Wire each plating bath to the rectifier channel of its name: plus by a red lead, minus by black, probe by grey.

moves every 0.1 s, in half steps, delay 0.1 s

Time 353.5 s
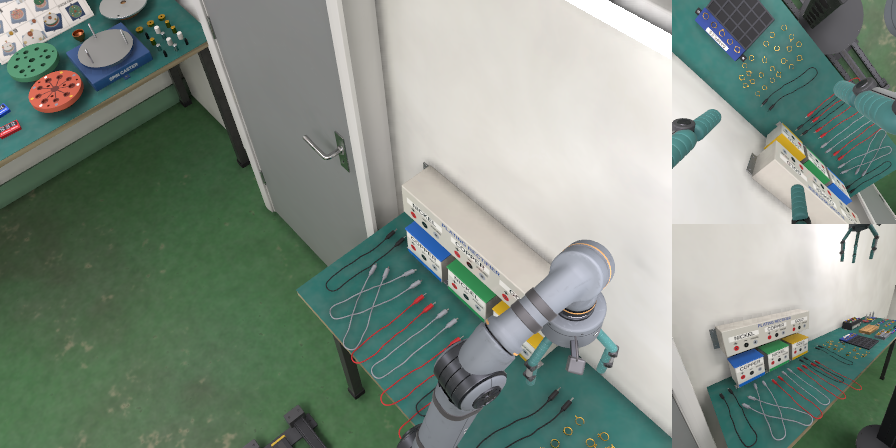C553 R556802398500600501421500439128e514761374

hold
B505500500
B518500500
B534500500
B545500499
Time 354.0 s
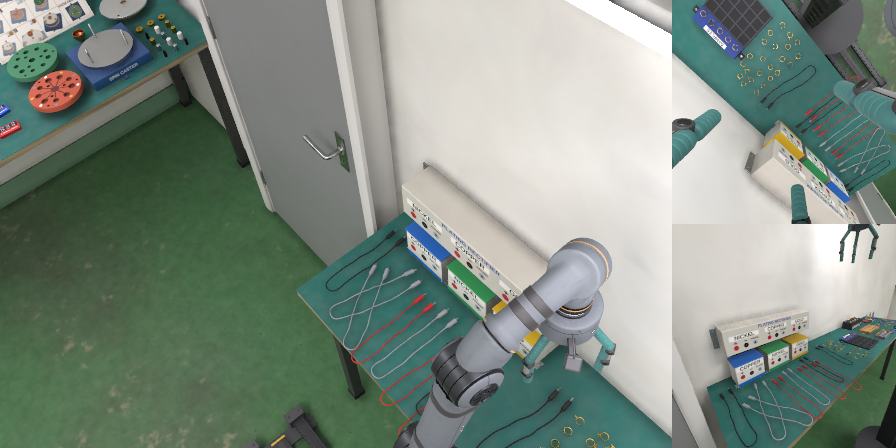C553 R552802403499600501421500439128e509761379

B550500499
B547500500
B537500500
B521500500
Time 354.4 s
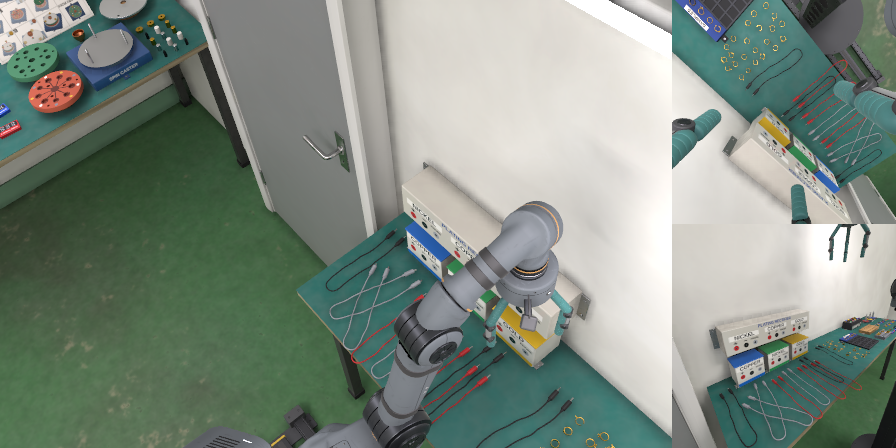C553 R539802420500600500420500439128e497761396

hold
hold
hold
hold
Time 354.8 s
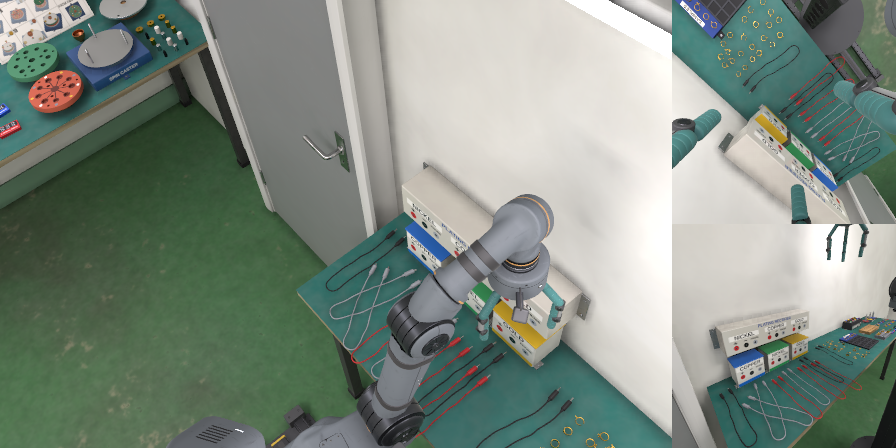C553 R539802420500600501420500439128e496761397

hold
hold
hold
hold
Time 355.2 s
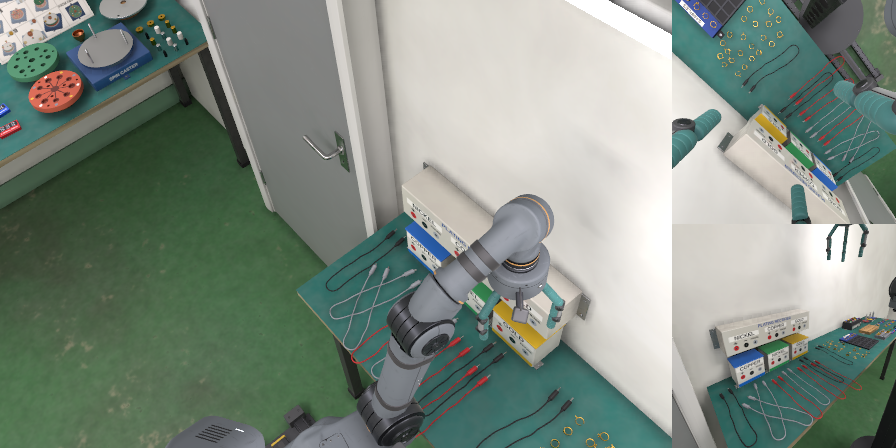C553 R539802421500600501420500439128e496761397

hold
hold
hold
R500502500
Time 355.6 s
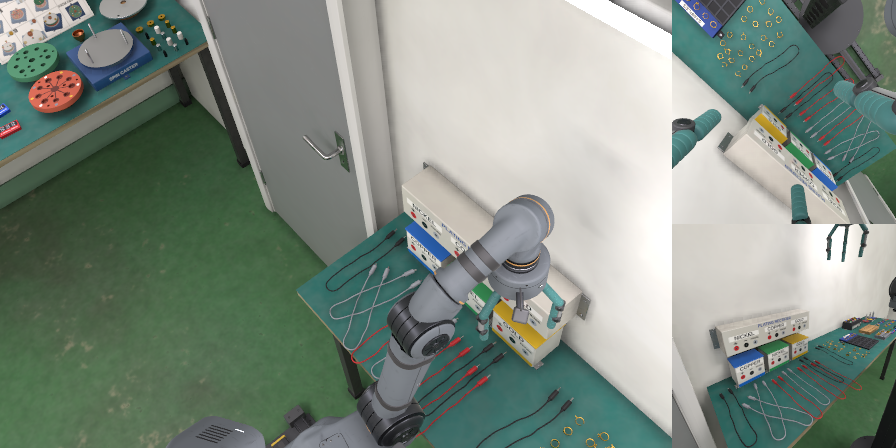C553 R539802421500600501420500439128e496761397

R500506502498502500500
R500508506498504502500
R500512510498506502500
R500518512496508502500
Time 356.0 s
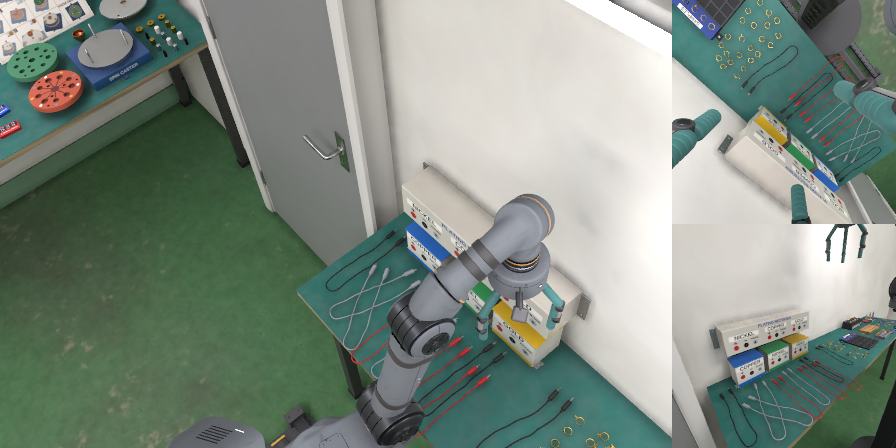C553 R539804422498600499419498442128e496761398

R500522514494510502500
R502526518494510502500e496504526
R504530520494512500500e492504530
R506534522492514498500e492504530
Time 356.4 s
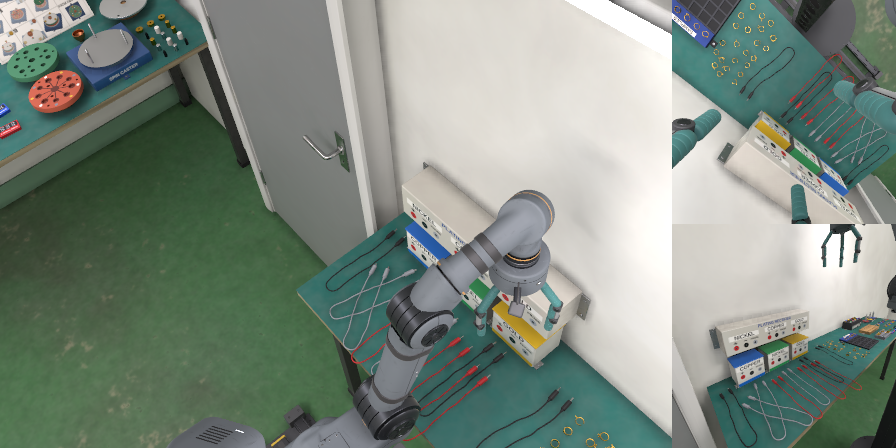C553 R539810426497600495414494449128e496762403

R506538524492516498500e492504530
R510544528494518496500e492504532
R510548532494520494500e490506534
R508552538496522494500e488506536
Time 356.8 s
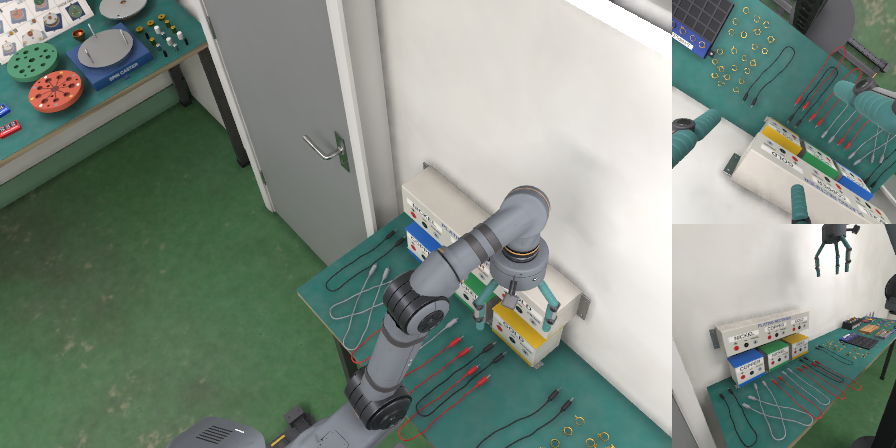C553 R541819432497599489408493462128e495764410

R504558544498524492500e484506536
R502564548500528490500e480508536
R498568554504530490500e478510536
R495572558506532490500e476508536
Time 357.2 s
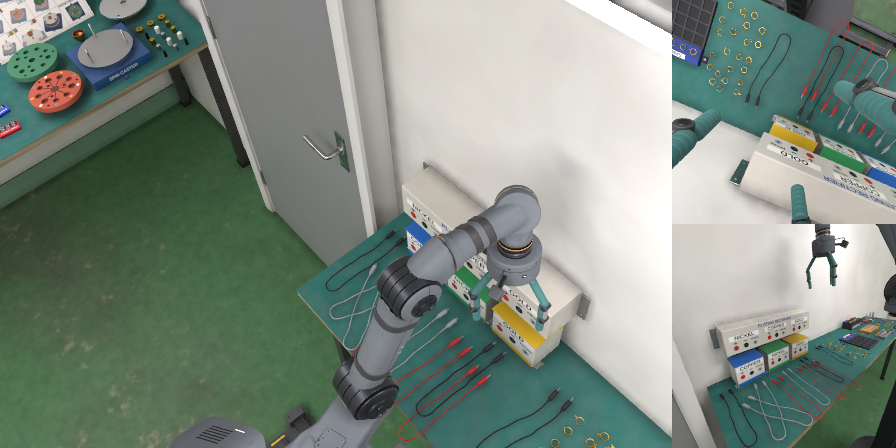C553 R541834442500599489402498482128e492766419

R489576562510536490500e474508534
R483580566512540490500e470510532
R475582566514544492500e468512532
R469582566518548492500e466512530
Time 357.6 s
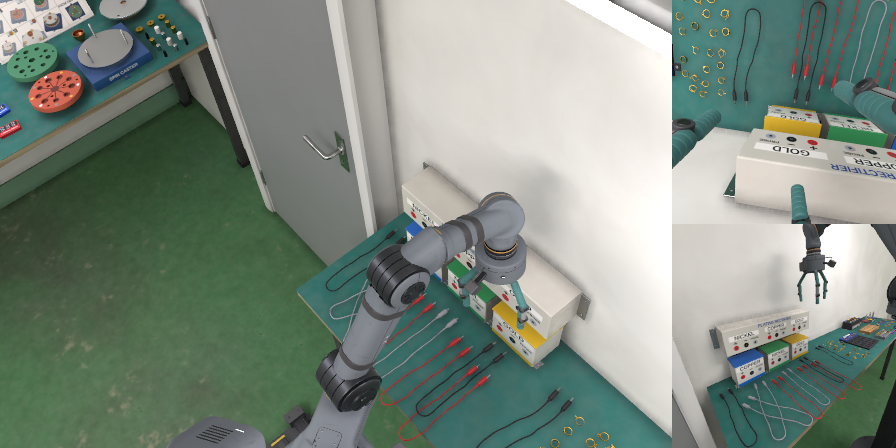C553 R538849454503600494400504509128e488768425

R465582564520552494500
R459582560522556494500
R456580554522560496500
R452576548524562498500
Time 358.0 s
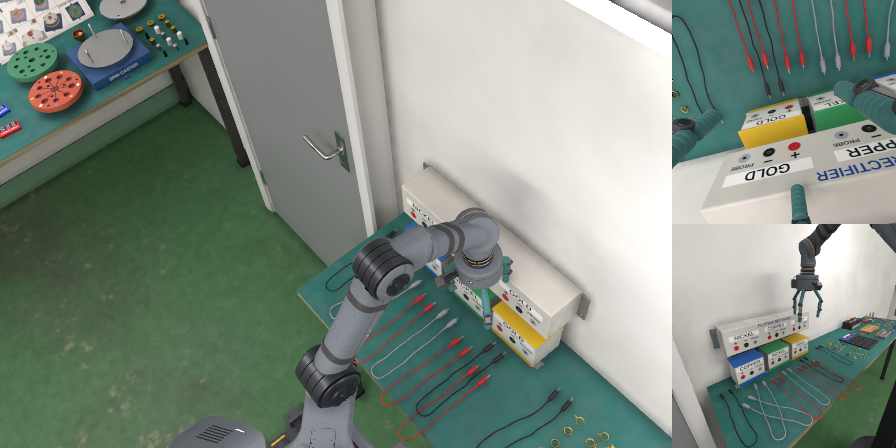C553 R531868469511599509417504555128e479771432

R434594541522564508500
R428616535518566518500e484540526
R504506508496498502500e502500500
R504500496486480508500
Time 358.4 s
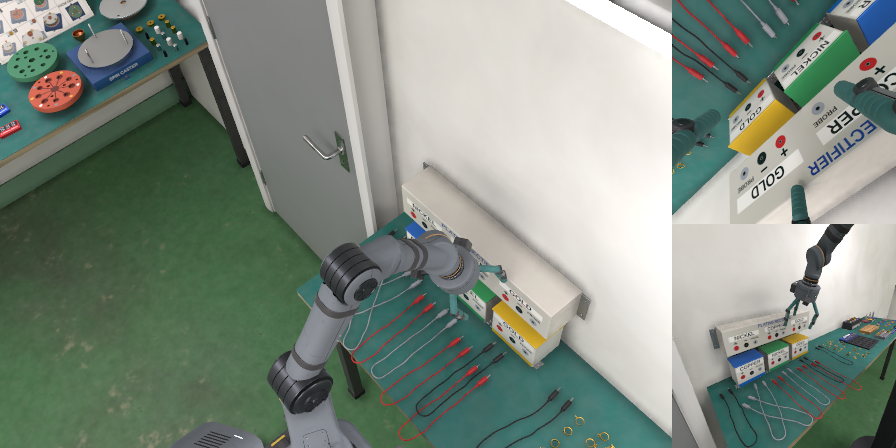C553 R525873476528594520437502578128e466771431

hold
R504506494
hold
R500506498498500506497
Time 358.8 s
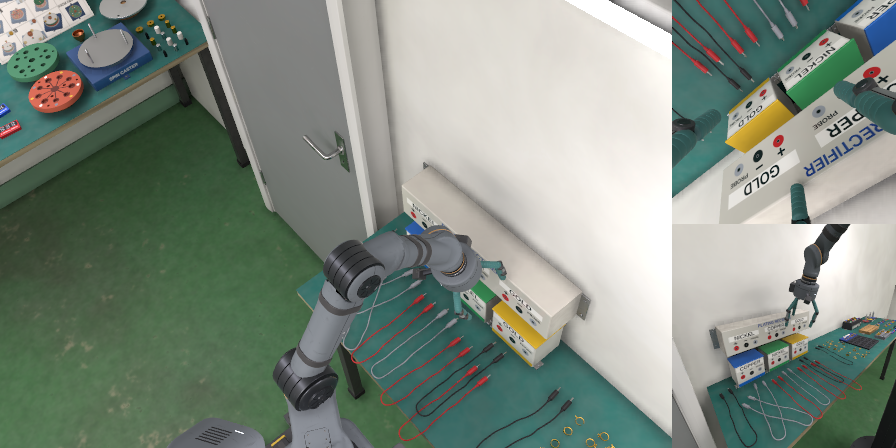C553 R529871477527594521435501576128e469770431

R502506498502504506500
R500508498506508506492
R500510496508512508500
R500512494510514510492
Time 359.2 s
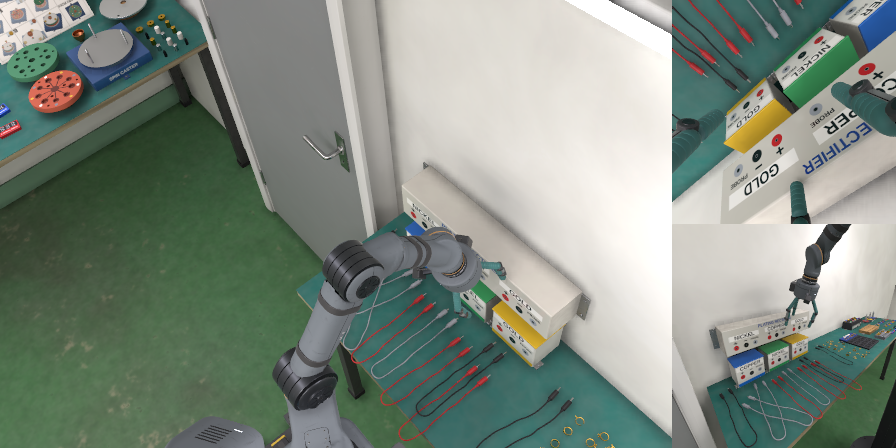C553 R529870477528593525439497579122e468769430

R502514492512516510500
R500516488512518512492
R502516488510520512500
R504502500512516508496
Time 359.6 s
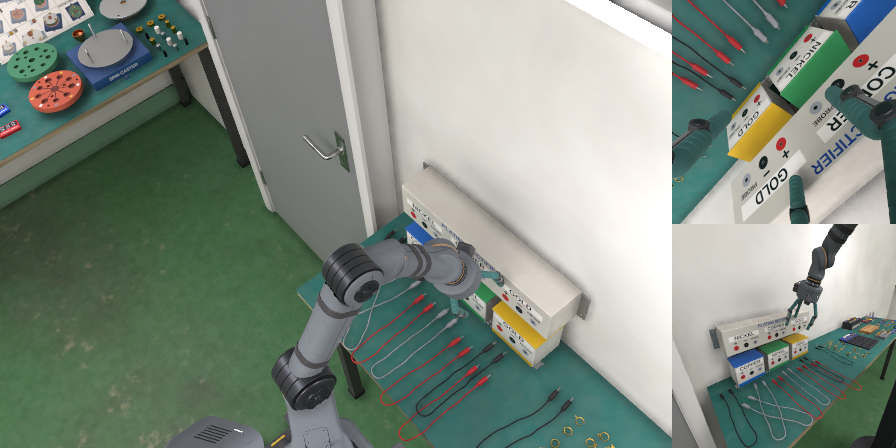C553 R529872476528591530447488584111e468769428

R498500500514514506500
R496500500514514504494
R500500498514514502500
R502500498512514502494
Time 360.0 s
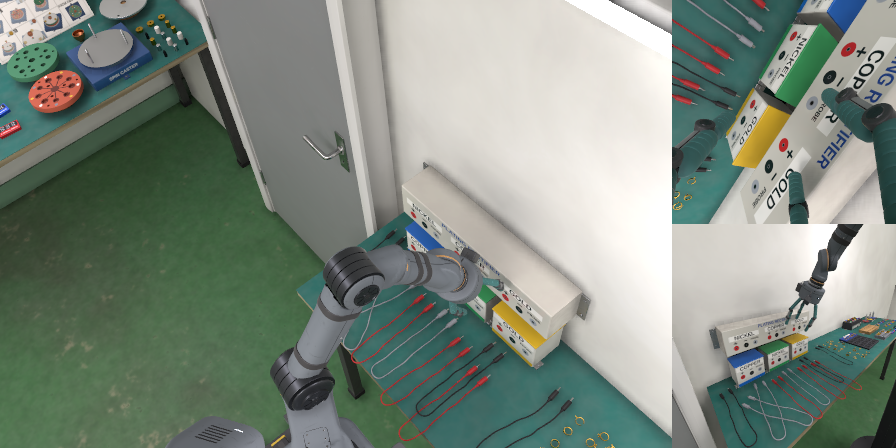C553 R529872476529588537459476588102e468769426

R500500498512514504500
R498502500514514504494
R500502500514514502500
R500500500514514502494
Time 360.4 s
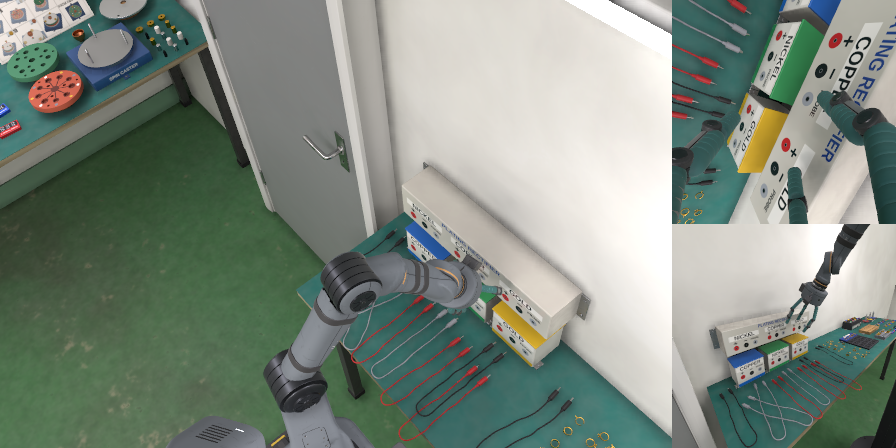C553 R529872476531585543469466589093e466771424

R500500500512514502500
R500500500512514502495
R500502498514514502500
R500502498514514502494
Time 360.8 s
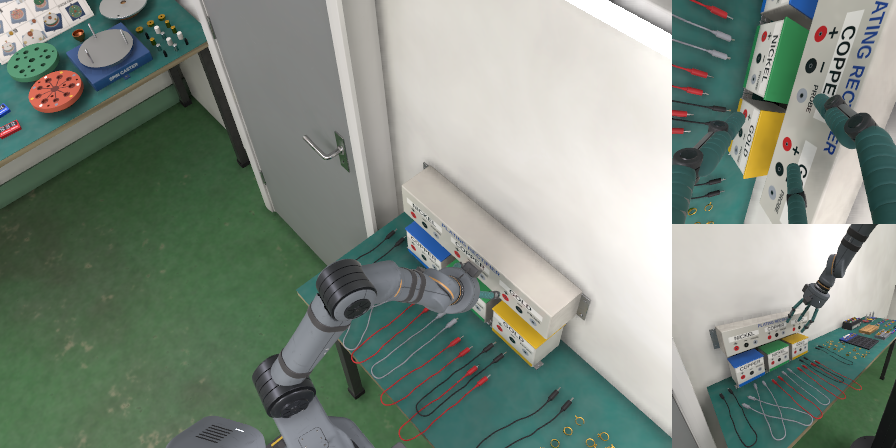C553 R529872476534581548480456588084e464773421

R500500500514514502500
R500500500514514502494
R500500500512516502500
R500500500512516502494
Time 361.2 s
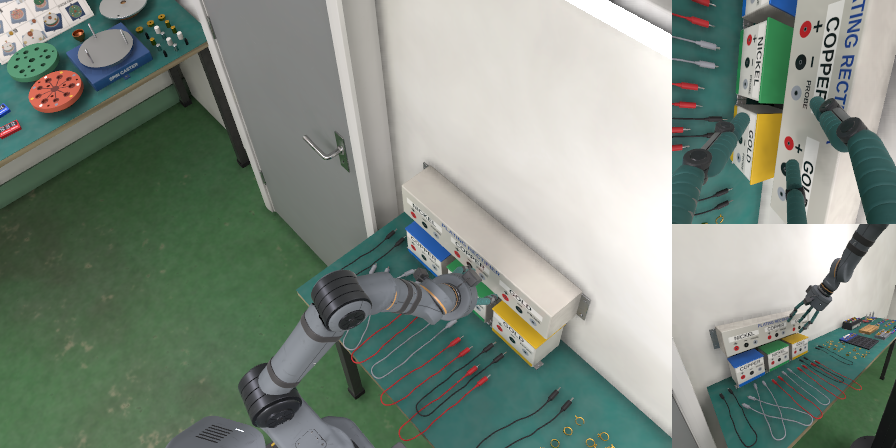C553 R529872476539576552490447584075e461777418

R502502498514514502500
R502500498514514502494
R500500498514514504500
R500500500514514504495
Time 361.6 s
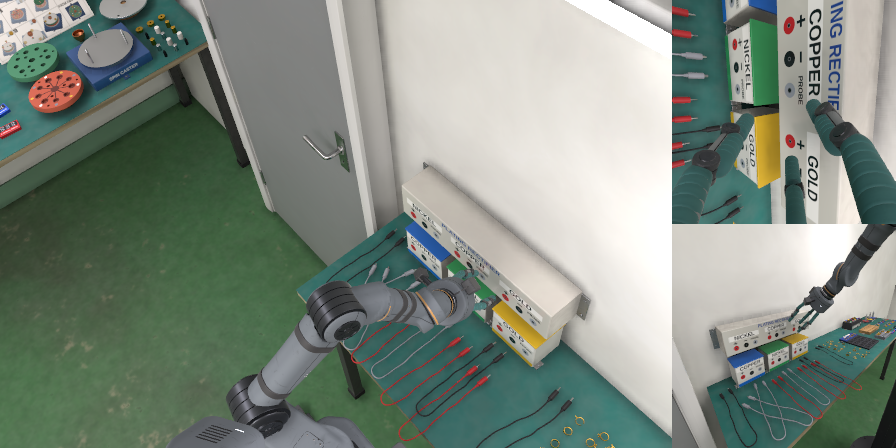C553 R529873476543571556501438579066e458780415

R500500500512514502500
R500500500512514502494
R500502500514514502500e492514488
R500500500514514502494
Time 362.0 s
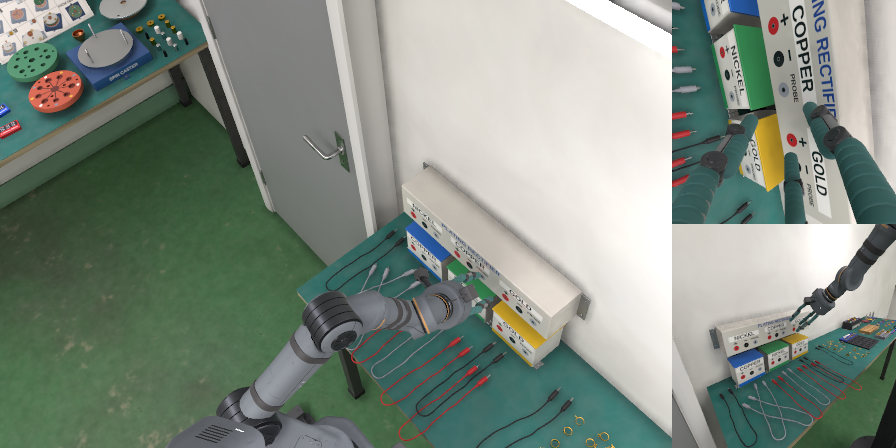C553 R529873476547566558510431571056e456784412

R502500500514514502500e496508494
R500500498514514502495
R500502498512516502500e496502502
R500500500512516502494
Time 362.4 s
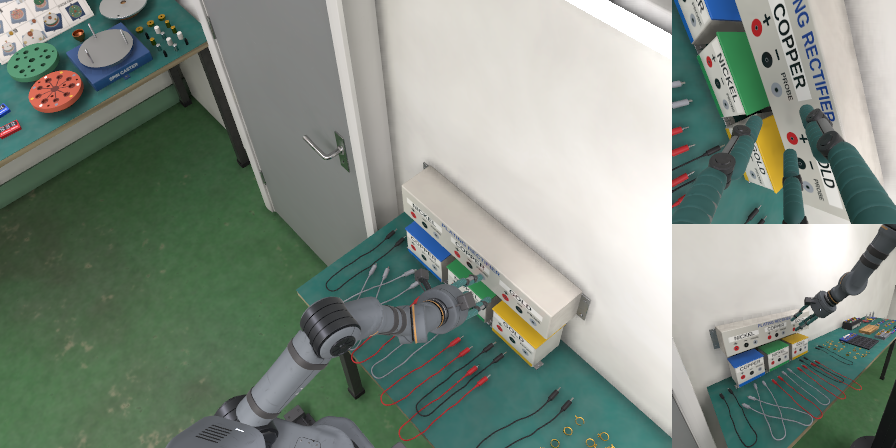C553 R529873476553561559519424562048e455785411

R502500502514514502500e500496508
R500502500514514504494
R502500500514514504500e504496512
R500500498514514502494
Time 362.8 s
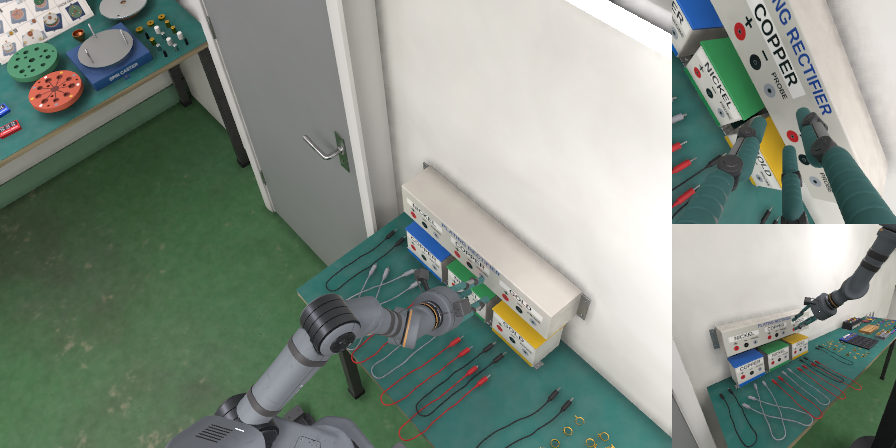C553 R530873476557557559526419553038e455785412

R502500498514514502500e504496512
R500502500514514502494
R502502500514514502500e506498516
R500500500512514504495
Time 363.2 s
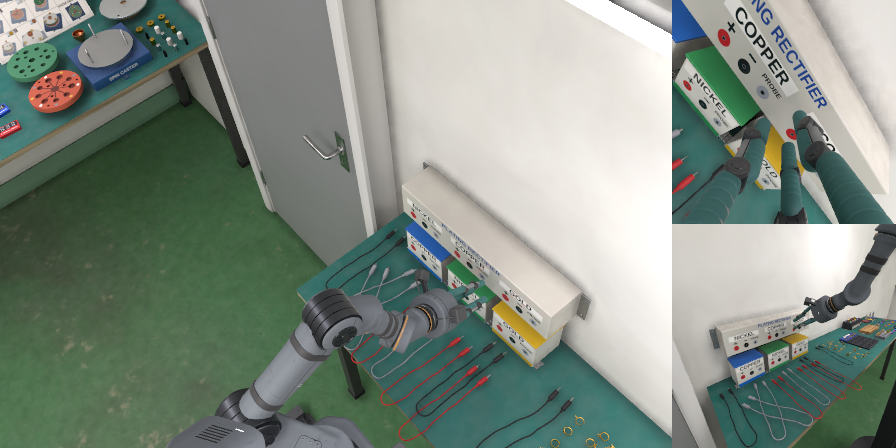C553 R530873475564551558533414539029e457785416

R500504500512514504500e508502520
R498510502514512502500
R490530504510510502500e518520530
R478556510e524534542
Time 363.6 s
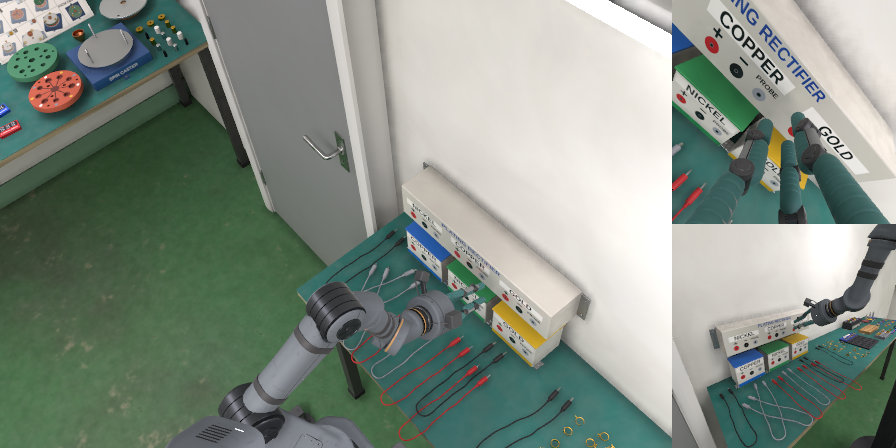C553 R529876475568547556538412528025e459787421

R470572514e524548544
R462572514e514556540
R458570510
R458572508
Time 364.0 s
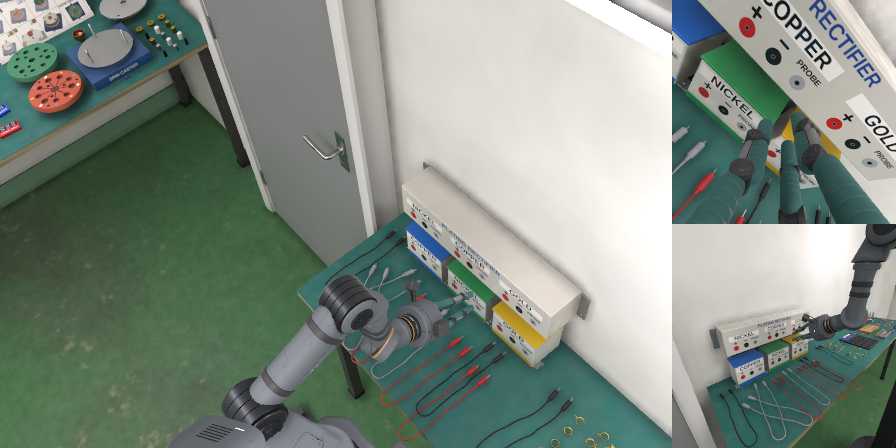C553 R521892478568547556539412528025e462799430

R458570510
R458572508e498564538
R458570506
R460570504
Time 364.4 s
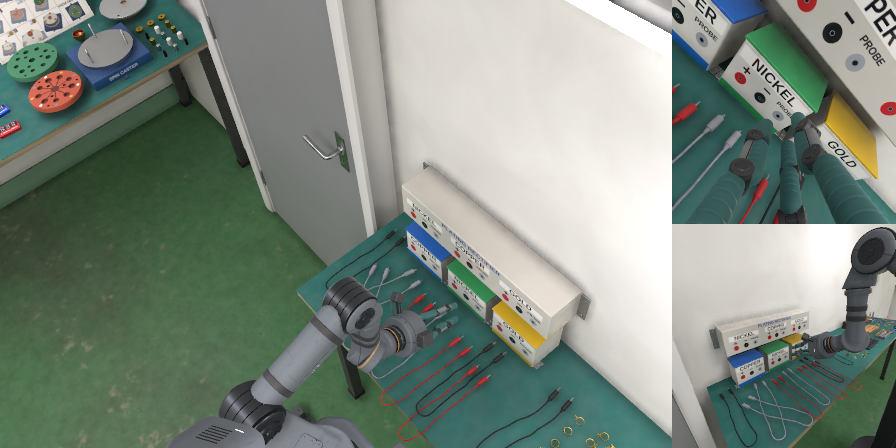C553 R512908480568547556538412528025e461813438

R466570506
R478570508
R490560512
R502542510
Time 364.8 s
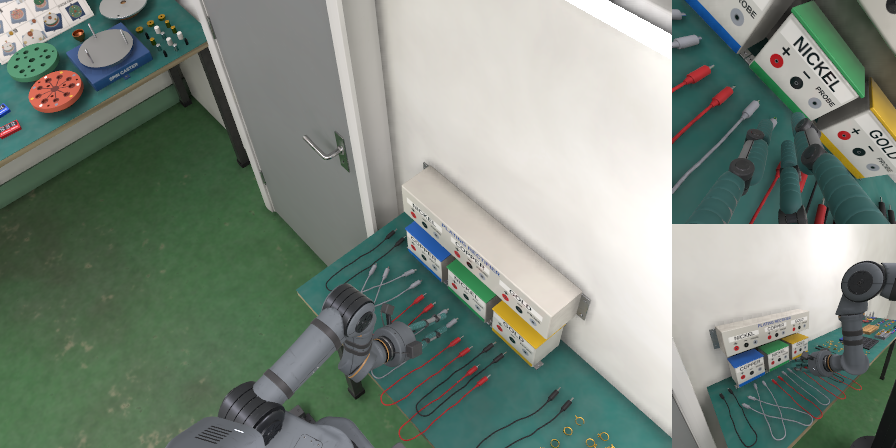C553 R507923482568547556538412528025e459829443

R504522506
R502508502
hold
hold
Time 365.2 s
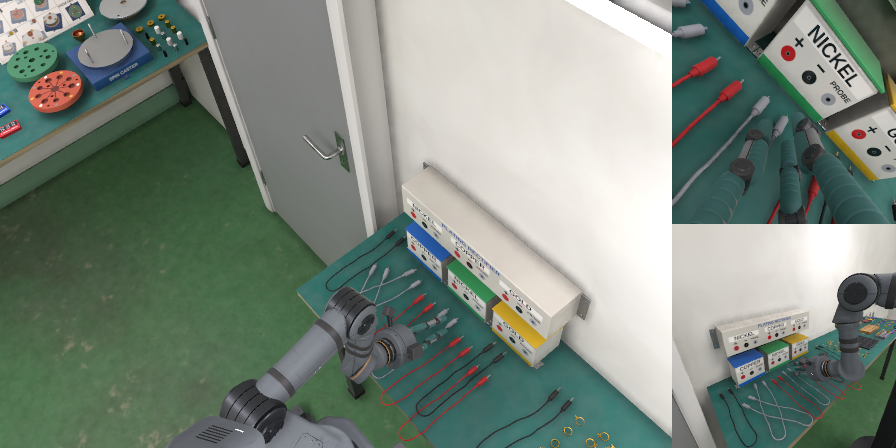C553 R507925482568547556538412528025e459831443

hold
hold
R510504506
R520508510
R526512514500502500500
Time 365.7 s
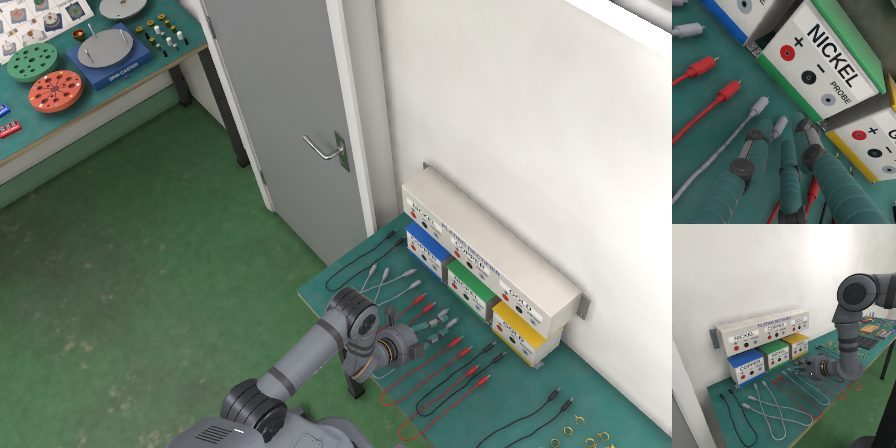C553 R510926483568547556538412528025e461832443

R524516514
R514518508
R504518502500500500496
R500512502
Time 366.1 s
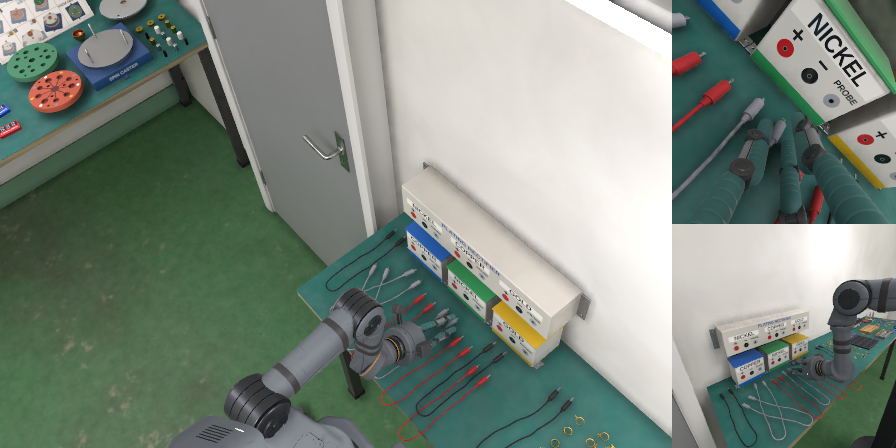C553 R513930485569547555539412527024e463836445

R500506500500500500476
R500504502
R502504504
hold
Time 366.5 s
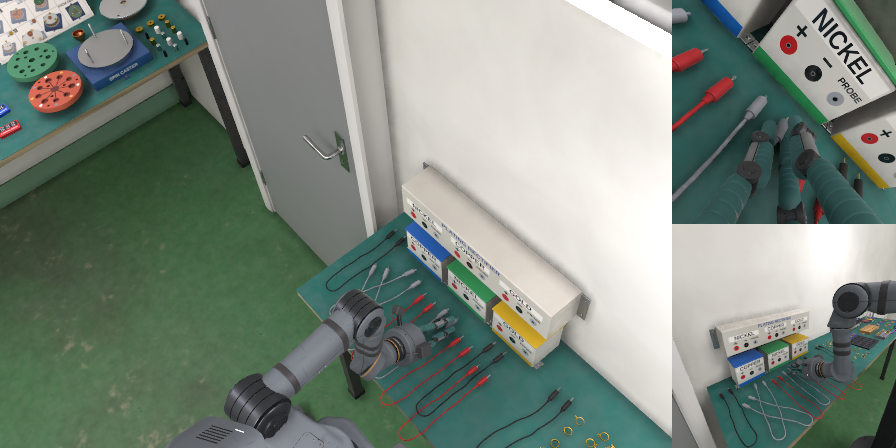C553 R513931485569547555539412527015e463837445

R502502502
hold
hold
hold
hold
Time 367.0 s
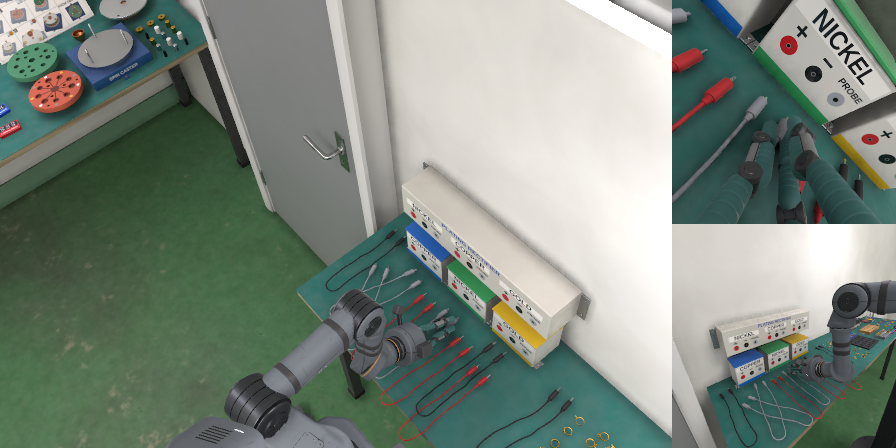C553 R513931486569547555539412528014e463837445

R498482498
R494460496
R496436494500498500500
R498418496
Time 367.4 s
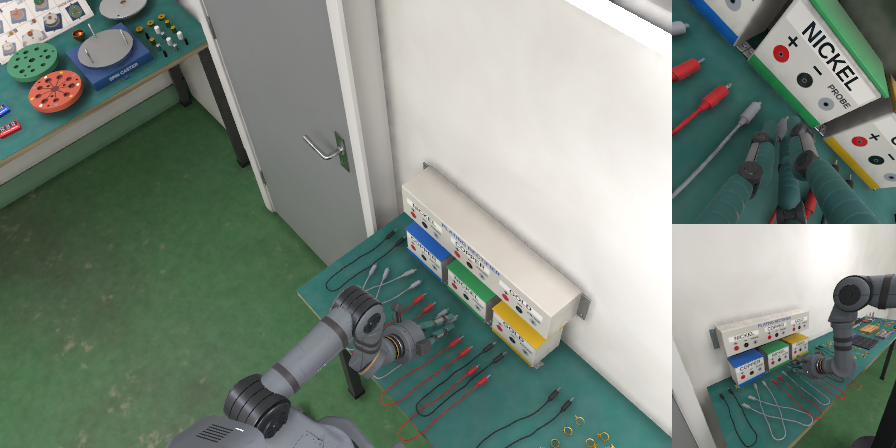C553 R512923485568548556539412528014e463828444

R504404498500498498500
R510398496
R522404484
R538414468e508420446
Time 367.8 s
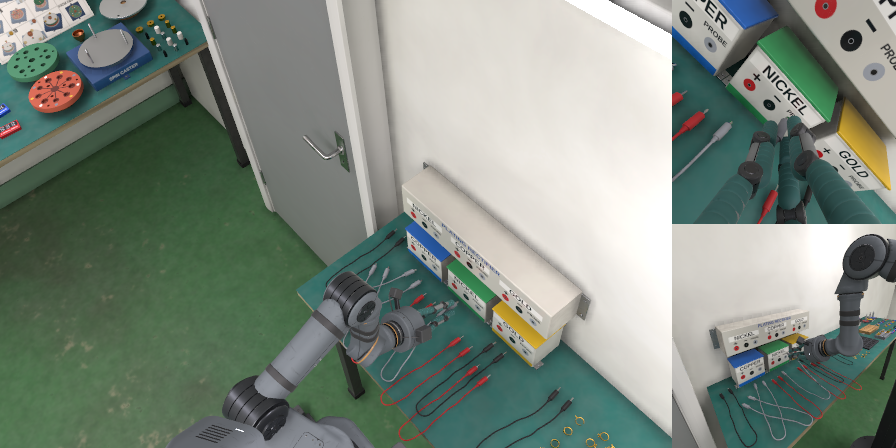C553 R515902483568547556538412529014e462807439

R552430448
R559448431
R565468423
R567486421
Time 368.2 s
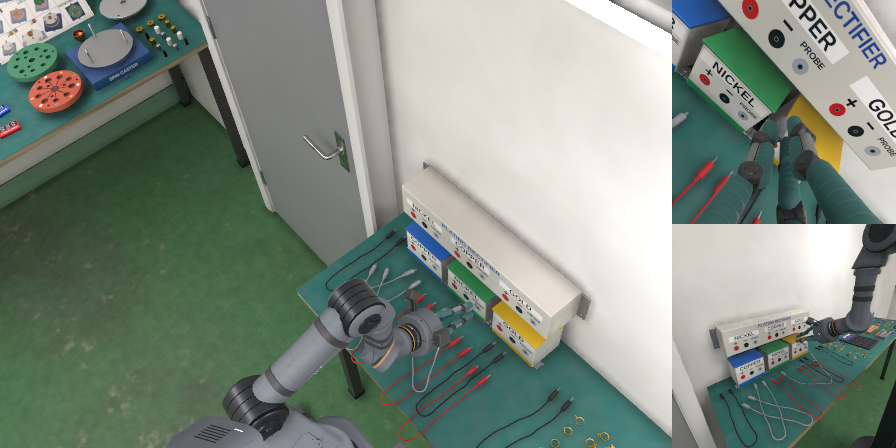C553 R527890469568547556538412528014e469796423

R565506419
R563524421
R555548434
R546568452
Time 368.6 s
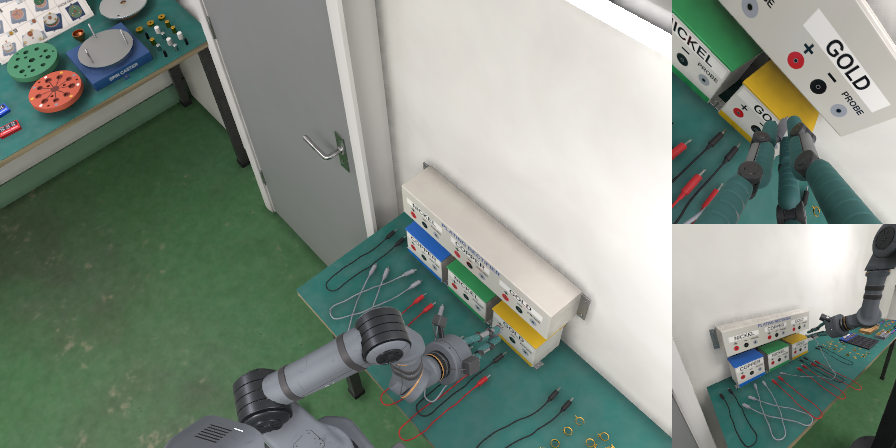C553 R539893454568547556538412528014e478799412

R534584470
R524592486500500500500
R518582500
R516566508
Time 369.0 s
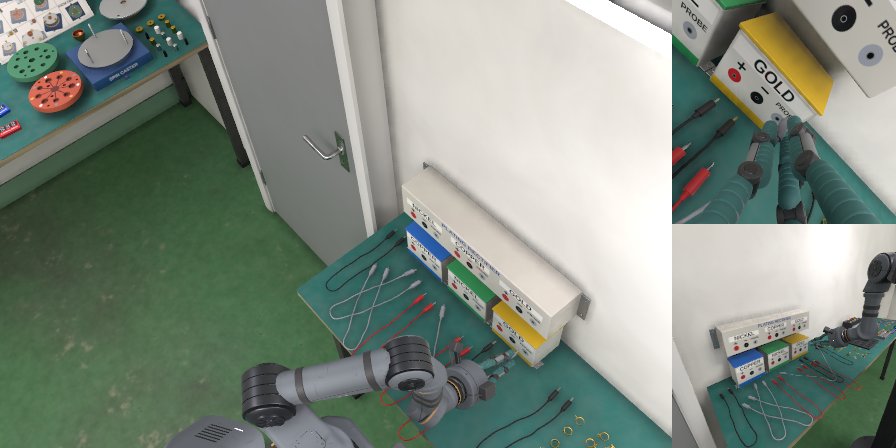C553 R547912449568546557537411528014e489816405

R516544512
R514526512
R508512508
R502502502
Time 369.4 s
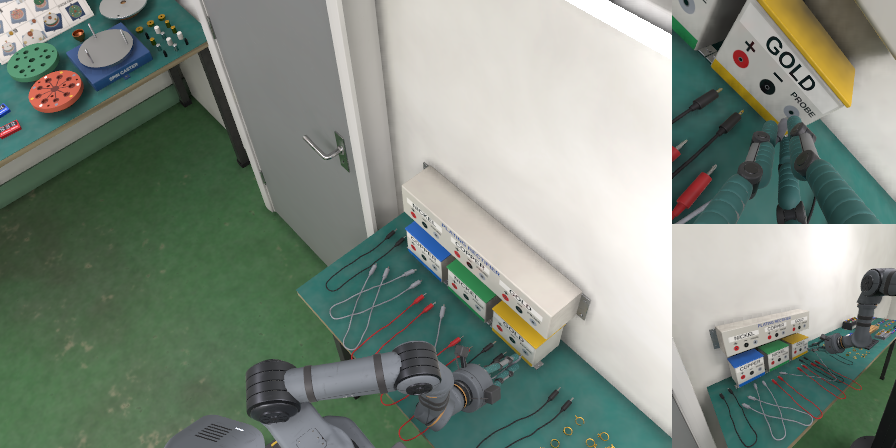C553 R550920451568547557538412528014e492827408

hold
hold
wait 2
R502500502
R506500506
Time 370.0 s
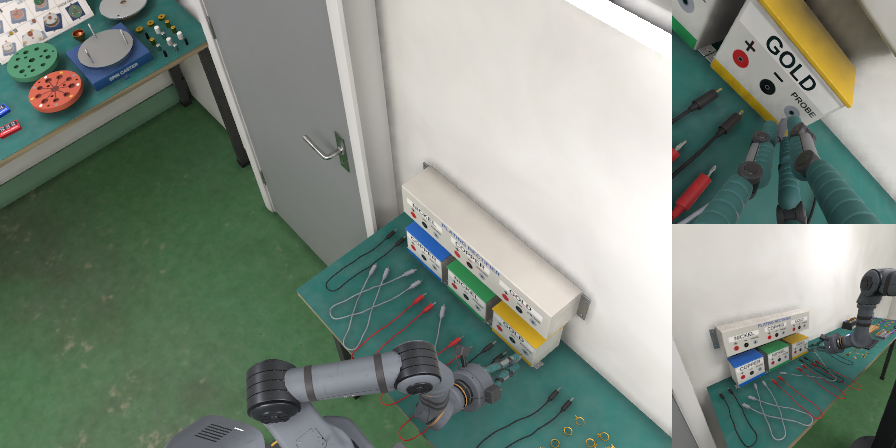C553 R550920451568547557538412528014e492827408

R510500508
R510500508
R508500506
R508498506
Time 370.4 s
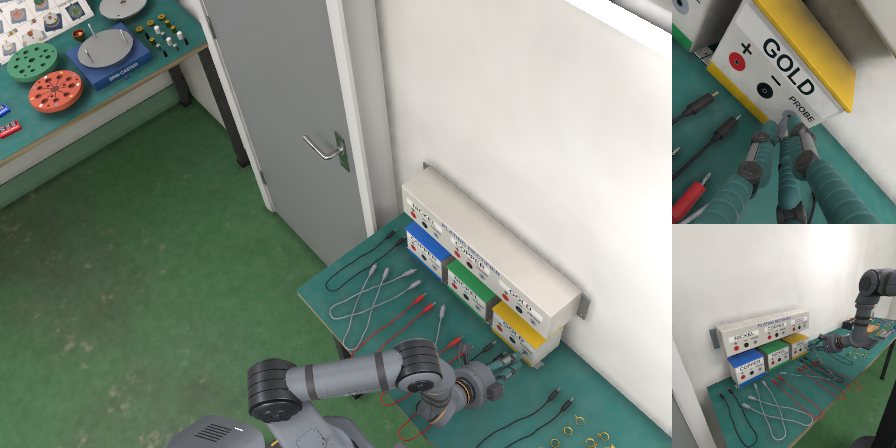C553 R552920453568547557538412528014e493827409

R510498506
R514498508502500498500
R516496510502500496500
R518496512502500496500
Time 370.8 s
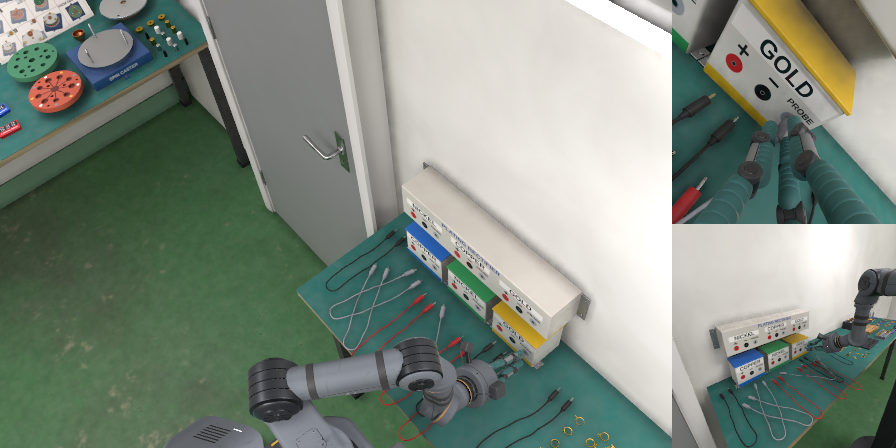C553 R553920453568547557538412528014e493827410

R522494514502500494500
R524494516504500494500
R528492518504500494500
R528494518504500494500
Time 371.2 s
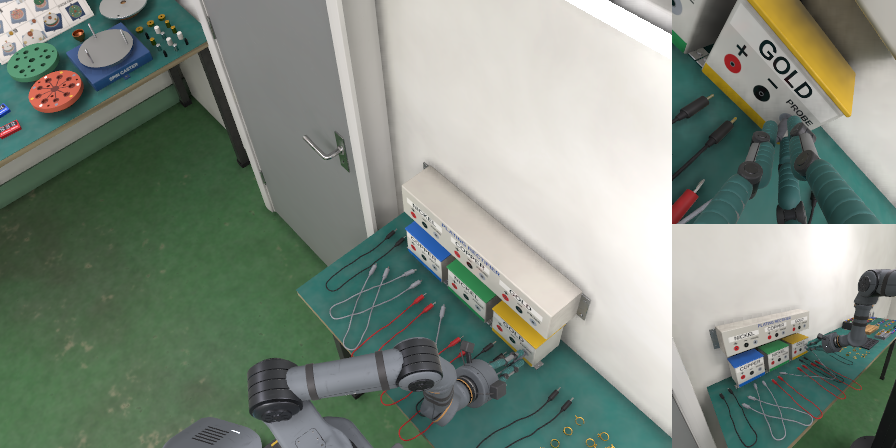C553 R554920454568546557537411528014e494828410

R502502502500500500500
hold
R502506502
hold
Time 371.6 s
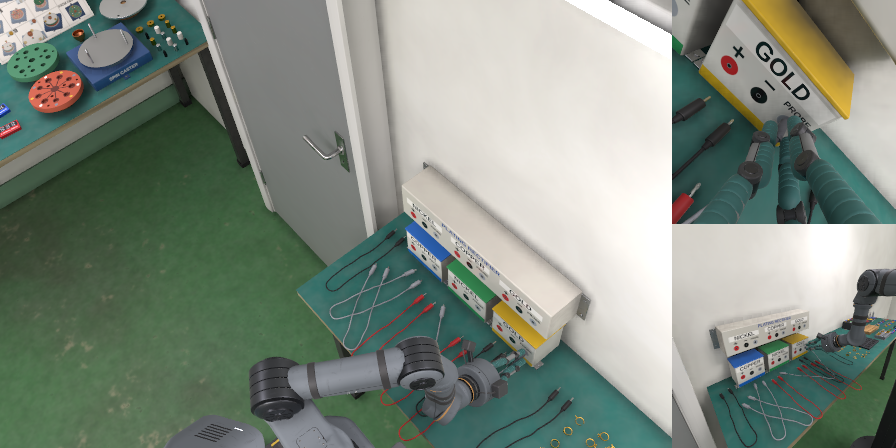C553 R554920454568546557537411528014e493828410

hold
hold
R500504500
R498504498
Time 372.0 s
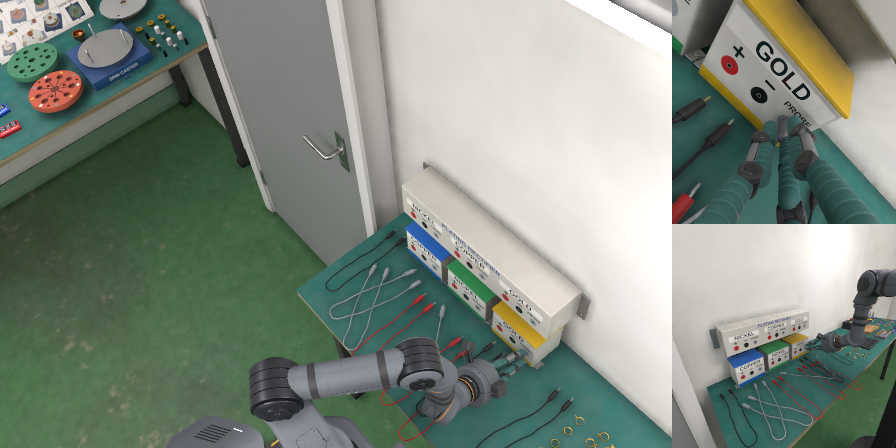C553 R554920454568546557537411528014e493828410

hold
hold
hold
hold
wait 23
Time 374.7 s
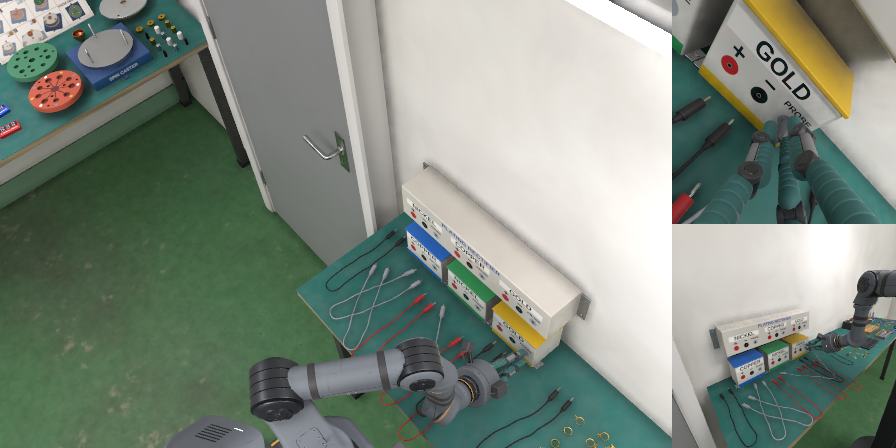C553 R554920454568546557537411527014e493828410

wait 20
R496502498500500502511
hold
hold
hold
hold
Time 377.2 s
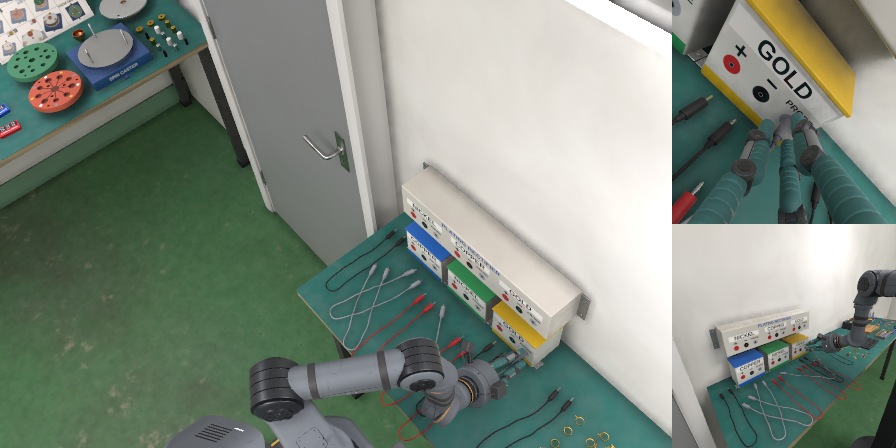C553 R553920454568546557537411527025e493828410

R496492498498500500500
R486480496494498500500
R468472502
R450472514498498500500
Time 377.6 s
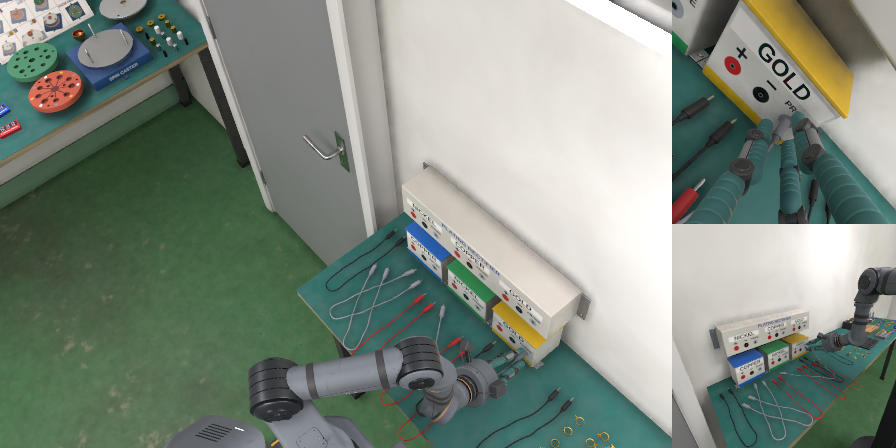C553 R551917453567548556537412530025e491823410

R436480529500492500500e482472520
R428490545500482500500e488488518
R432500551500474500500
R438504549500470500500
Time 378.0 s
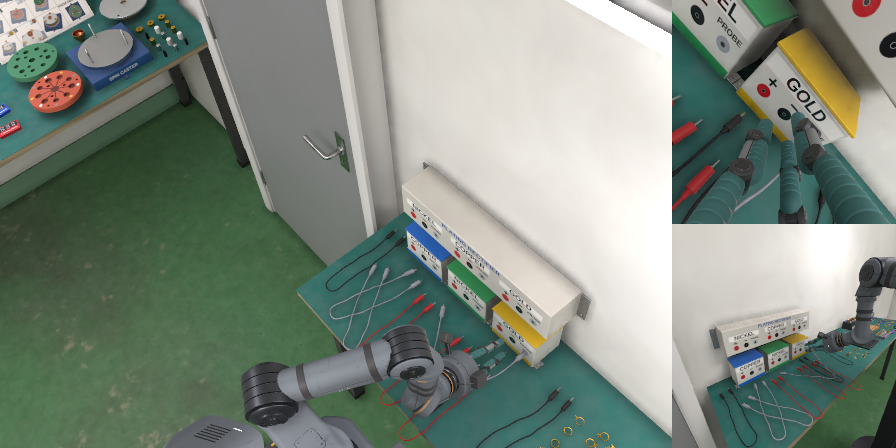C553 R537914461562548562534412534025e487819414

R444508542502466500500
R450510540502464500500
R452510538500466500500
R446510540500466502500
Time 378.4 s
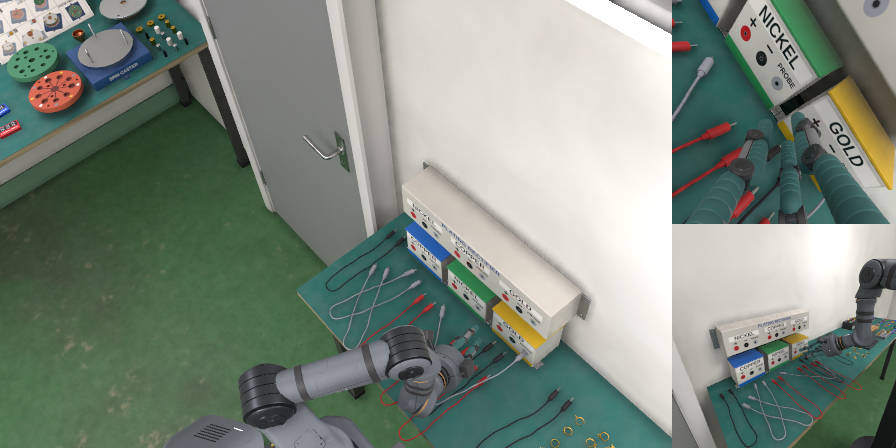C553 R525915470545548576525412541025e488821413

R442512547502468502500
R438516553500472500500
R442524555500478500500
R456530550
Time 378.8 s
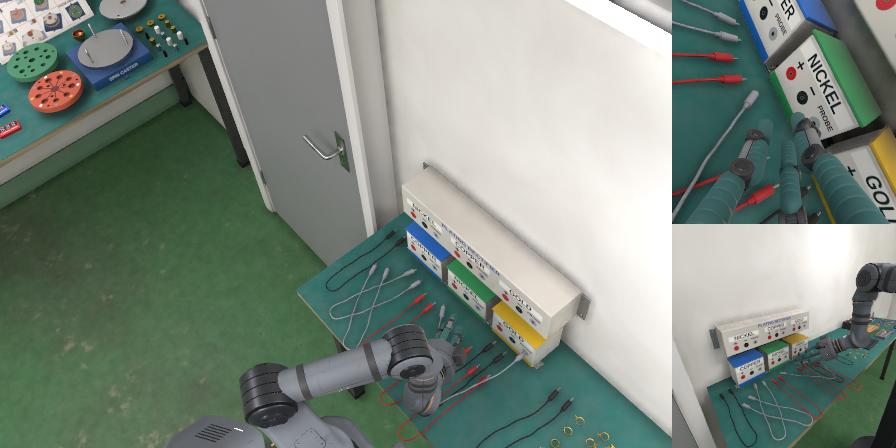C553 R512919481526548584515412546025e487825418

R474530540
R488526528
R496516514500500500500
R500506504
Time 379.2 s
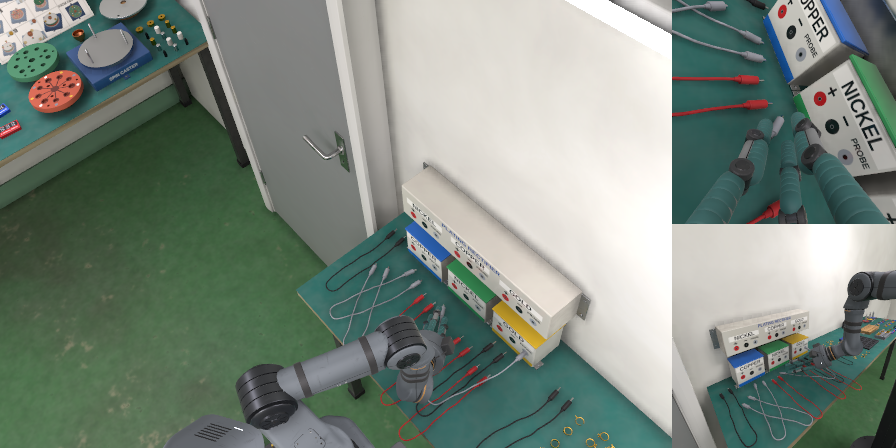C553 R507925489524548584514412546025e485831424

hold
hold
R508508514
R514518526
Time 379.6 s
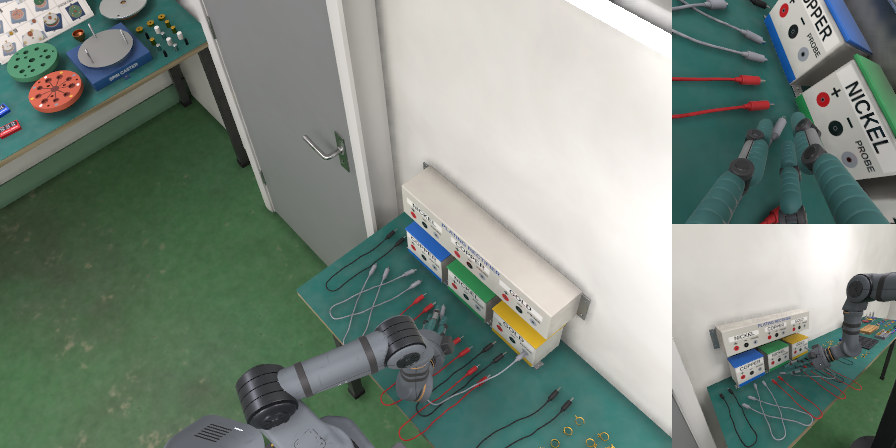C553 R507926490524548585514412546025e485832425

R512524522
R506526510500500500495
R502518502
R500508500500500500475
